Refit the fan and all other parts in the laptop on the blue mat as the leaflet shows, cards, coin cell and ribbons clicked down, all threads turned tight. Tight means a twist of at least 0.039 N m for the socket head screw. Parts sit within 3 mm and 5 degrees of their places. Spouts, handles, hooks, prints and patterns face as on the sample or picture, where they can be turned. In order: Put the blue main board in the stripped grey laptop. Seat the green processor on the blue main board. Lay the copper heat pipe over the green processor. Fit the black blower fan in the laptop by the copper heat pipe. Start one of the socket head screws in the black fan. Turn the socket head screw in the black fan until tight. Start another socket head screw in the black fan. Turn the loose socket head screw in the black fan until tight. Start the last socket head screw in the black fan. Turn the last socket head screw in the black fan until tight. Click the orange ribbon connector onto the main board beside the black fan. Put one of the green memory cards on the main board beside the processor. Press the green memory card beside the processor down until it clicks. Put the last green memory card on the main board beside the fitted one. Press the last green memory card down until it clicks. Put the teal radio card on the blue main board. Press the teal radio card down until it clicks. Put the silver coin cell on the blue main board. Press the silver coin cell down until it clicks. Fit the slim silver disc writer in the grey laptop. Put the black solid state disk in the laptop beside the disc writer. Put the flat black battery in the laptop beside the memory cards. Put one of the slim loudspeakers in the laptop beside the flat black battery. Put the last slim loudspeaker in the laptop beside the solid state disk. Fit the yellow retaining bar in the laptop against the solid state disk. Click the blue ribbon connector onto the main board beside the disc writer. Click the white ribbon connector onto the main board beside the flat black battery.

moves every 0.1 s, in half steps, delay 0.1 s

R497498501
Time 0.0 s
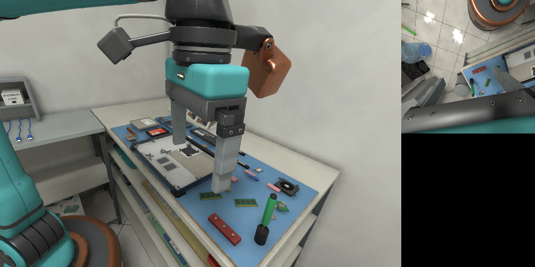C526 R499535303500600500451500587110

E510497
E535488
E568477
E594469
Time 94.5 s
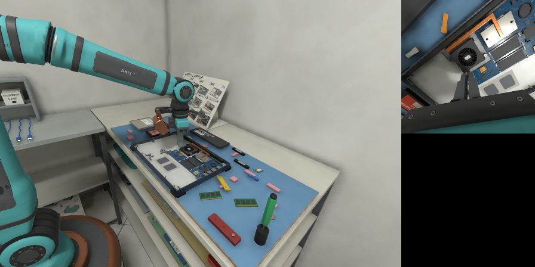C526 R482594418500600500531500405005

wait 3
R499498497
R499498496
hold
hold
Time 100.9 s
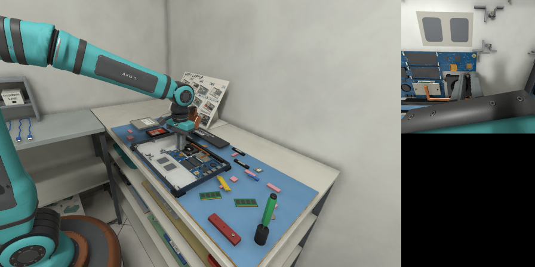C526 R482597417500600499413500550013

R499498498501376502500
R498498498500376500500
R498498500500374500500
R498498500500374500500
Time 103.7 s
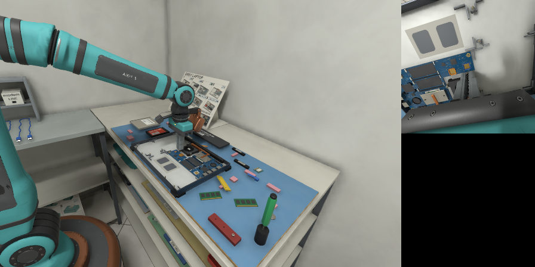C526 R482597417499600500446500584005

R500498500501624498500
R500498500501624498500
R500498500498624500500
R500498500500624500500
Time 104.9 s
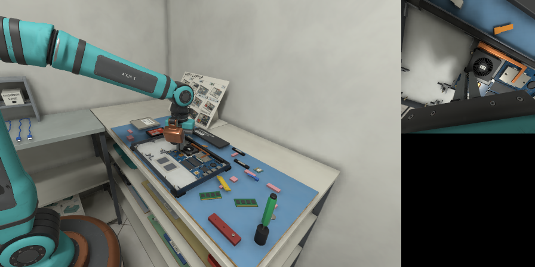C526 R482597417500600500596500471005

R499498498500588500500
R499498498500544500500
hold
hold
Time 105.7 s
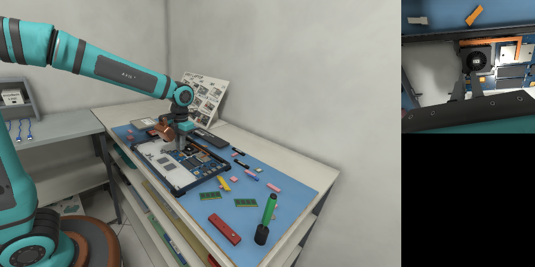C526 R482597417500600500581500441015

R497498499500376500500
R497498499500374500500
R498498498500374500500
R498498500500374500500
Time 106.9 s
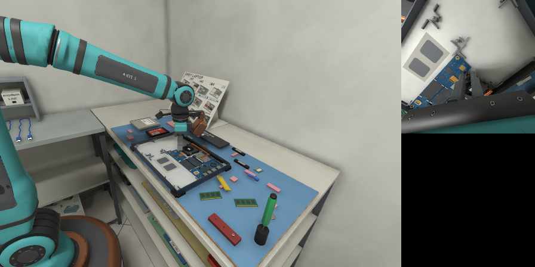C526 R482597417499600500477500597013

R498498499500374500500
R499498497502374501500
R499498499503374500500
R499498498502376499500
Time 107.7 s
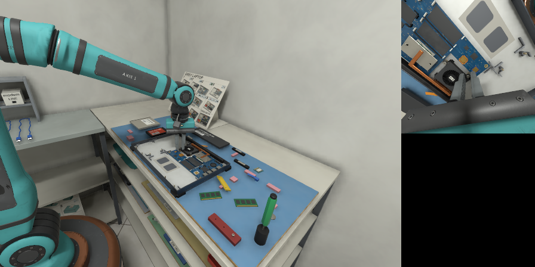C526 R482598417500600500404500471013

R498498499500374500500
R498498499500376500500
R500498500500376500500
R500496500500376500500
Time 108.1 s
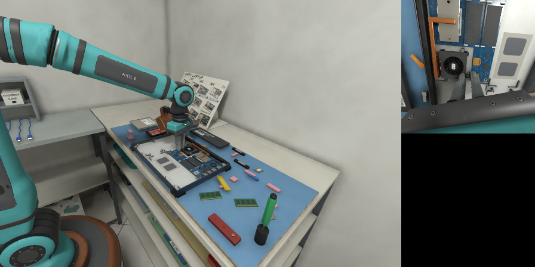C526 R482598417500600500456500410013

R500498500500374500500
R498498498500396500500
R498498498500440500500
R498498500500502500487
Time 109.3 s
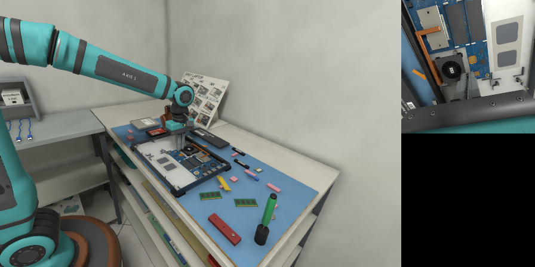C526 R482598417500600500413500450005

R498498499500624500500
R498498499500624500500
R498498500500624500500
R498498498500624500500
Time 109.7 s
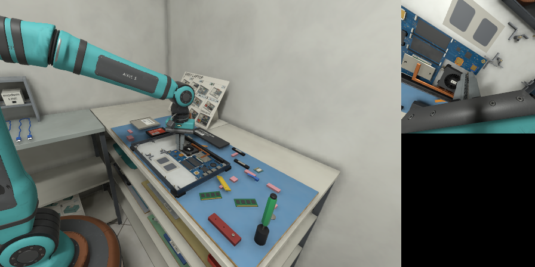C526 R482598417499600500402499519005

R498498499499624498500
R497498499499624498500
R499498498500626500500
R498498499500626500500
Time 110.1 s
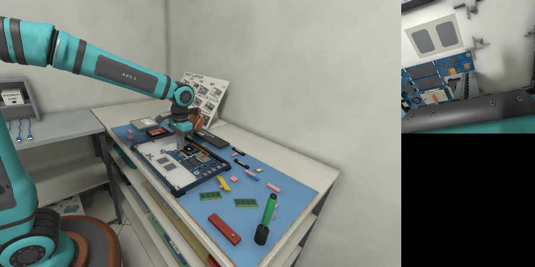C526 R482598417500600500446500584005

R498498499500624500500
R498498499498624499500
R498498500500624500500
R498498500500624500500
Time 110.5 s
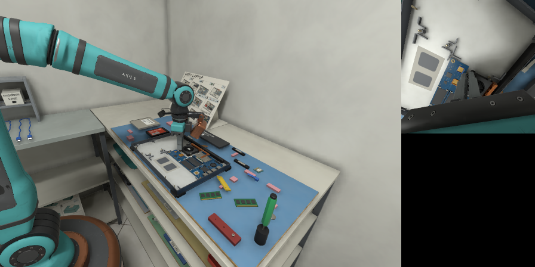C526 R482598417500600500534500594005

R498498501500624500500
R497498499500626500500
R497498500500626500500
R498498499502624501500
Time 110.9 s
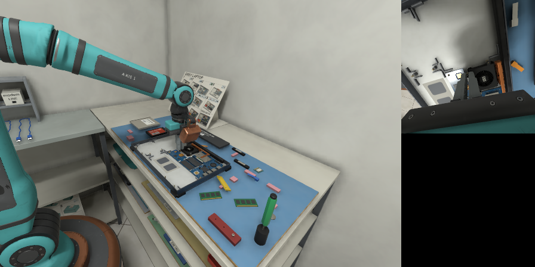C526 R482598417501600500587499549005

R498498499502624501500
R498498500500624502500
R498498500500624502500
R498498500500622500500
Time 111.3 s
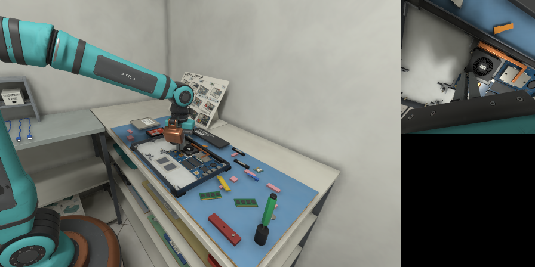C526 R482598417500600500596500471005

R498498501500588500500
R500498500500546500500
hold
hold
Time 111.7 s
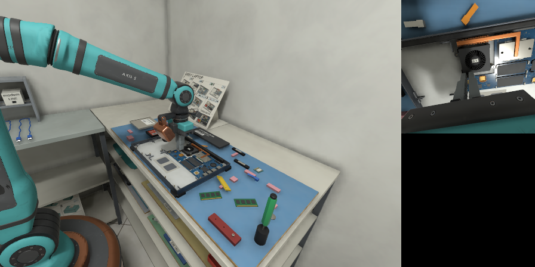C526 R482598417500600499570500428005

hold
R499498499501452499510
R499498499501408499508
R499498499500378500500
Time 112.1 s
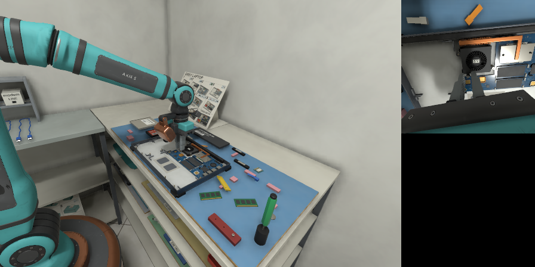C526 R482598417500600500580500441015

R498498501500374500500
R498498501500374500500
R498498500500376500500
R498498498500376500500
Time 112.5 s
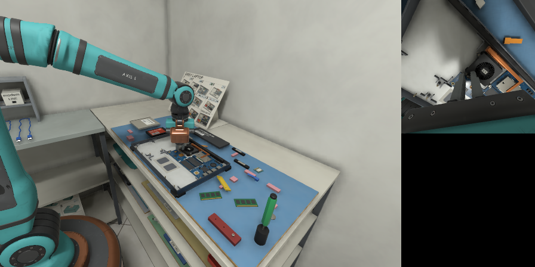C526 R482598417500600500598500518013

R499498498500376500500
R498498499501374498500
R498498499501374498500
R499496498500374500500
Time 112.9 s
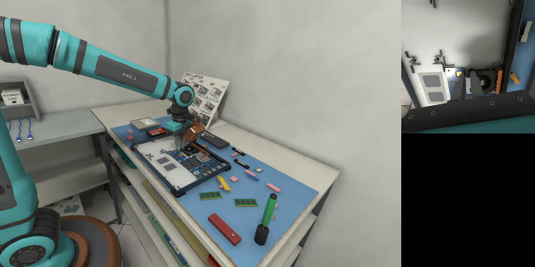C526 R482598417500600500546500589013

R499496498500376500500
R498498501500376500500
R498498500502376500500
R498498500500374500500
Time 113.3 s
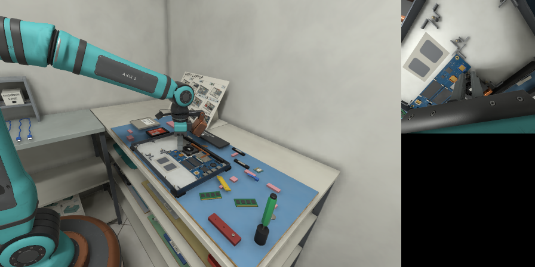C526 R482598417500600500477500597013

R499498497500374500500
R498498499500374500500
R499498499501376501500
R499498498500376500500
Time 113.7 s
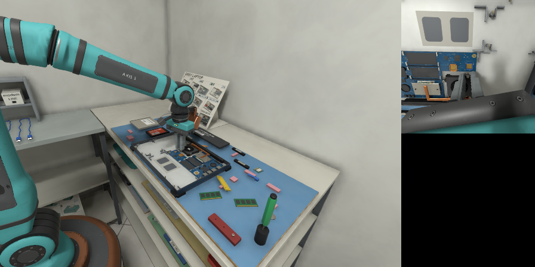C526 R482598417500600500413500549013

R499498498500376500500
R500498498500374500500
R500498500500374500500
R498498500500376500500
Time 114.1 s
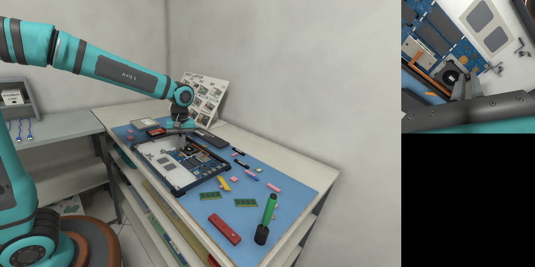C526 R482598417500600500404500471013

R498498499500376500500
R498496499500376500500
R499498499500374500500
R499498498500374500500
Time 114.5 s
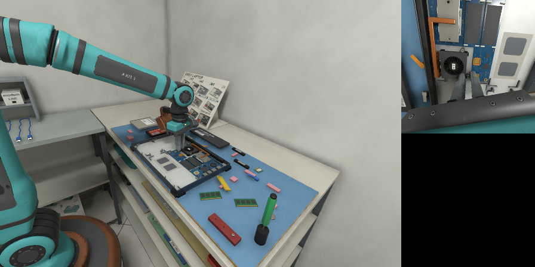C526 R482598417500600500455500411013

R499498498498374501500
R500498500498398500500
R498498500500442500500
R498498500500500500487
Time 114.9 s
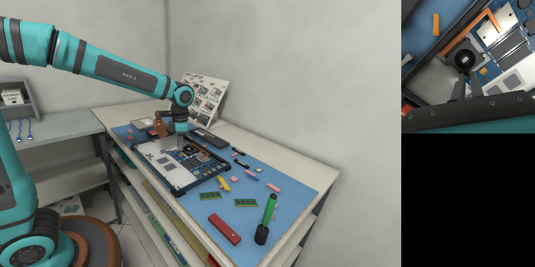C526 R482598417500600500529500404013

R498496499500562500500
R498498499500602500500
R498498500500622500500
R498498500500624500500
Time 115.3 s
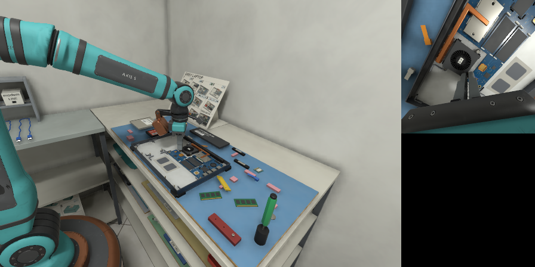C526 R482598417500600500487500401005

R500498498500626500500
R499498498502624499500
R499498498502624499500
R499498499501624499500
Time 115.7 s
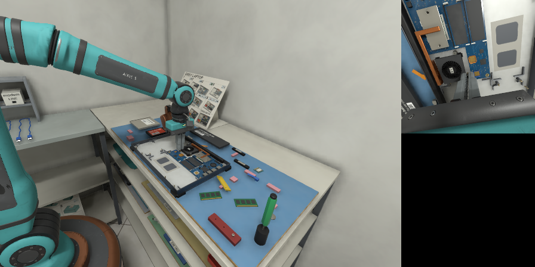C526 R482598417500600500413500450005

R498498499500626500500
R498498499500626500500
R498498500500624500500
R498498498500624500500
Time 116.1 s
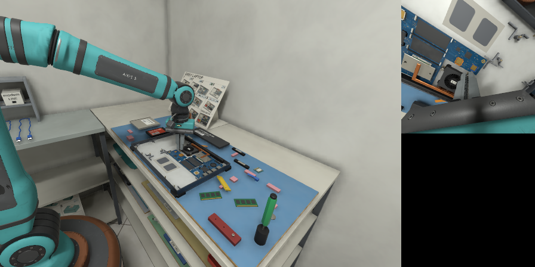C526 R482598417499600500402500519005

R498498499500624500500
R497498499500624500500
R499498498500624500500
R498498499500626500500
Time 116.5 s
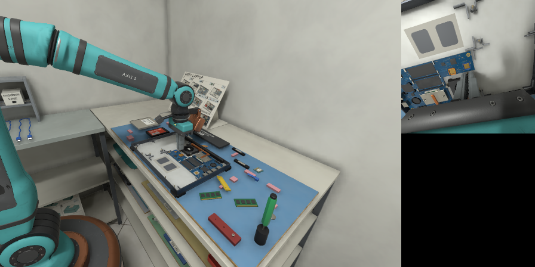C526 R482598417500600501455499589005

R498498499498626499500
R498498499498624499500
R498498500500624500500
R498498500500624500500
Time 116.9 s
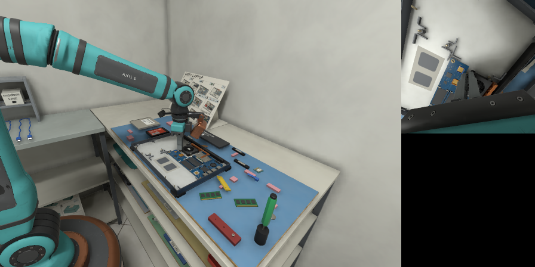C526 R482598417500600500524500597005

R497498499500624500500
R497498499500624500500
R497498500500626500500
R497498500500626500500
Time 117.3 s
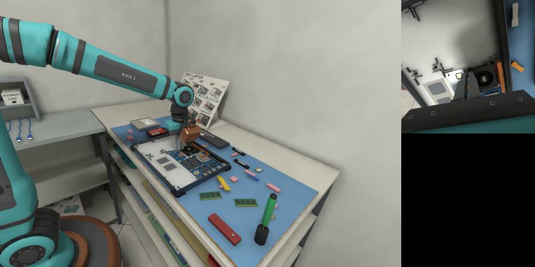C526 R482598417501600500587499549005

R498498499499624502500
R498498500502624502500
R498498500502624500500
R498498500500622500500
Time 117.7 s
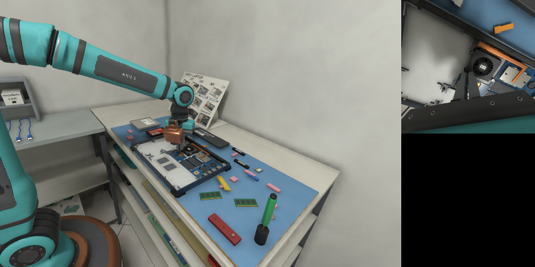C526 R482598417500600500596500471005

R498498501500588500500
R500498500501544502500
hold
R500498500500502500500
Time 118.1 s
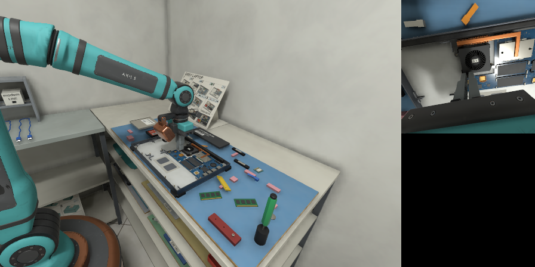C526 R482598417500600500570500429005

hold
hold
R499498499501454499510
R499498499501408499508
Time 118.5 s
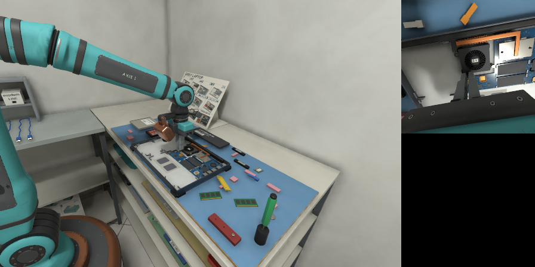C526 R482598417500600500575500433008

R499498499500378500500
R498498501500374500500
R498498501500374500500
R498498500500376500500
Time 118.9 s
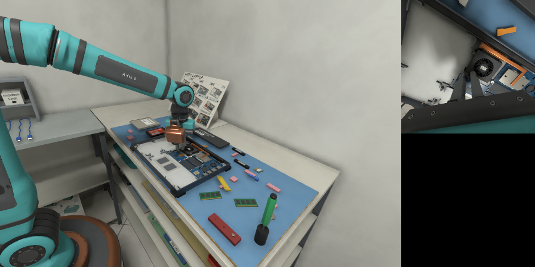C526 R482598417500600500600500508013

R498498498500376500500
R498498499500376500500
R498498499500374500500
R498498499501374498500
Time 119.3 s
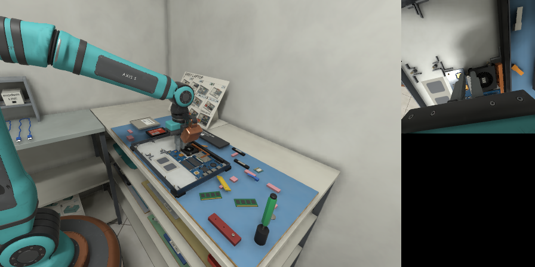C526 R482598417500600500571500571013

R499498498502374499500
R499496498500376500500
R499496498500376500500
R498498500500376500500
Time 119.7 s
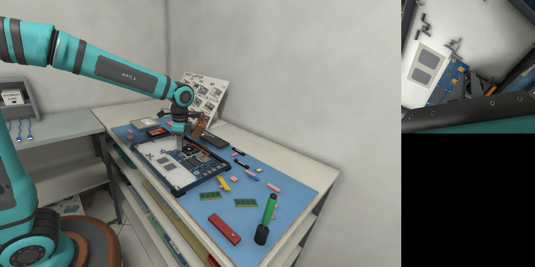C526 R482598417500600500487500599013

R498498500502374500500
R498498499500374500500
R499498497500376500500
R499498499500376500500
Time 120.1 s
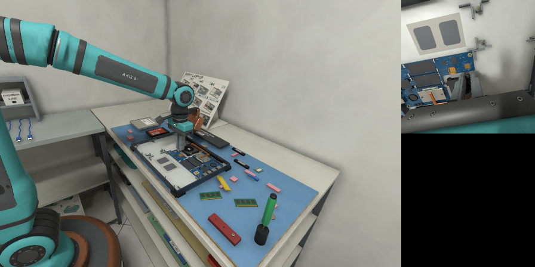C526 R482598417500600500419500558013

R499498498500376500500
R499498498500374500500
R498498498500374500500
R498498500500374502500
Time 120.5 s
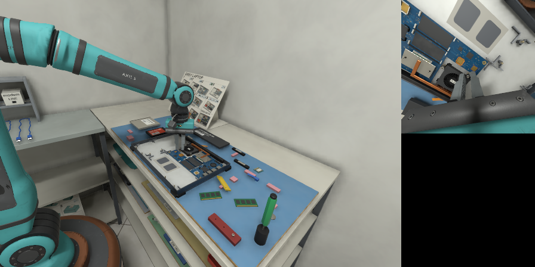C526 R482598417500600500400500491013

R498498500500376502500
R500498500500376500500
R498498499500376500500
R499496499500374500500
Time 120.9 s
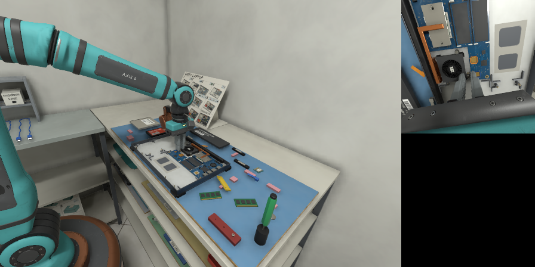C526 R482598417500600500438500421013

R499498498500374500500
R500498500500376500500
R500498500500398500500
R500498500500440500500
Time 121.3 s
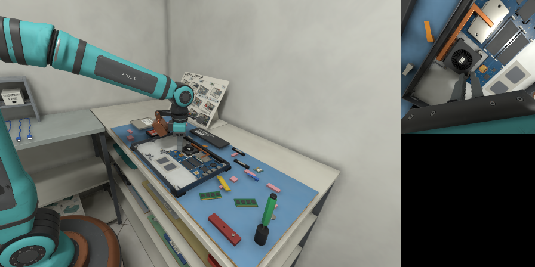C526 R482598417500600500514500401013

R498498498500500500487
R498498499500562500500
R498496499500604500500
R498496500500622500500
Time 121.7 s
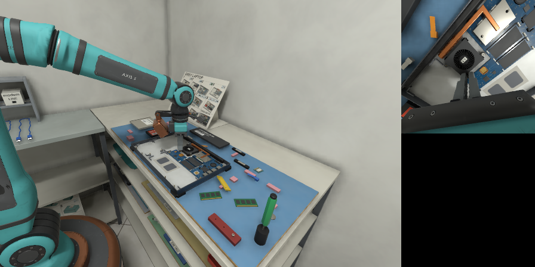C526 R482598417500600500506500400006

R498498500500624500500
R498498499500624500500
R497496499500624500500
R497496500502624499500
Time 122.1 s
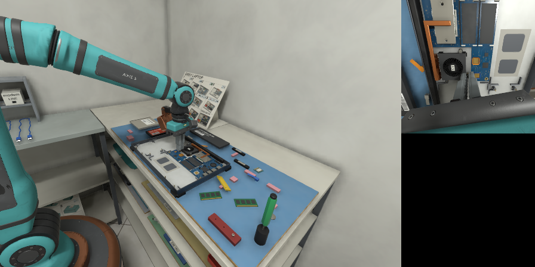C526 R482598417500600499432499426005

R499496499501624499500
R498496499501626498500
R498498499500626500500
R498498500500624500500
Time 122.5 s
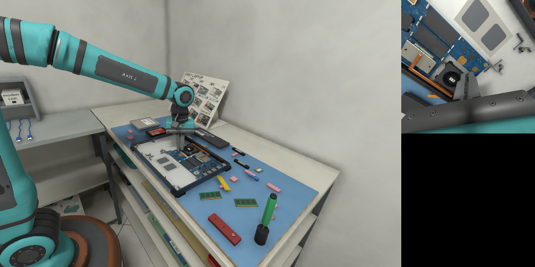C526 R482598417500600500400500499005

R498498500500624500500
R498496501500624500500
R497496499500626500500
R499496498500624500500
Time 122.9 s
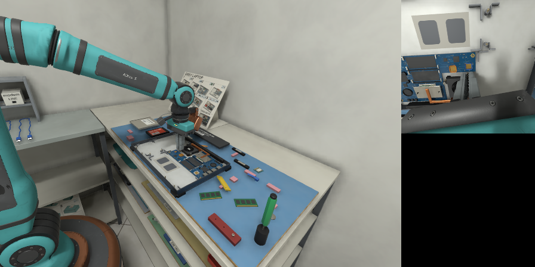C526 R482598417499600500438499578005

R498498499500624497500
R498498499498624499500
R498498499500626500500
R498498500500626500500
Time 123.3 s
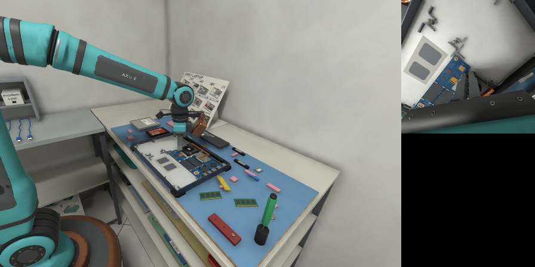C526 R482598417500600500514500599005

R498496500500624500500
R497496499500624500500
R499496498500624500500
R499496499500624500500
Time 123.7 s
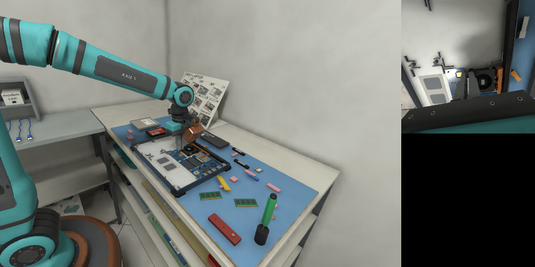C526 R482598417501600501582499558005

R498496499499624502500
R498496499499624502500
R498496500500626500500
R498496500500626500500
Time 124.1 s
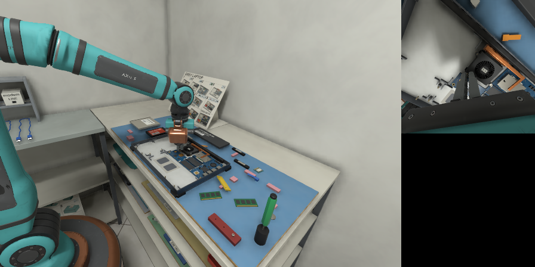C526 R482598417500600500600500491005

R498496498500622500500
R497496499501588502500
R499496498501544502500
hold
